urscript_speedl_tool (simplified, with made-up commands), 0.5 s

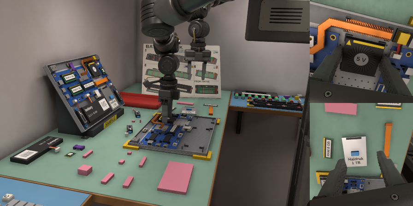R 192 249 1347, 0 100 0, 100 0 1, 51. L 58 374 1140, 0 100 0, 27 0 96, 63. Base. Camera 1222, 1 27 96, 100 -3 0

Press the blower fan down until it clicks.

right: speedl(in_tool([0.000, 0.000, 0.000, 0.00, 0.00, 0.00]), a=5)
right: rq_move(138)
left: speedl(in_tool([-0.001, -0.001, -0.026, 0.00, 0.00, 0.00]), a=5)
left: rq_move(110)
set_base([0.000, 0.000, 0.000])
